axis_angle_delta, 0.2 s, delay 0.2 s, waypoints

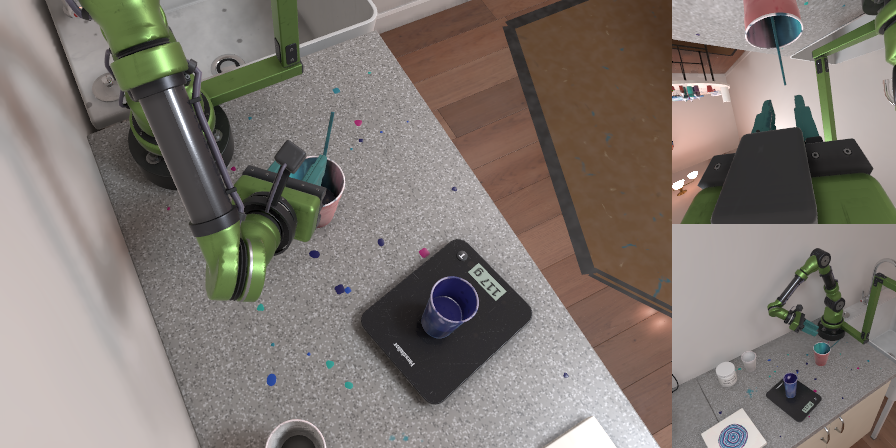R 241 123 220, -62 61 -49, -70 -71 0, 30. Camera 580 -15 829, -37 21 -91, 44 90 2

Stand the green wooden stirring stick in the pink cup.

done
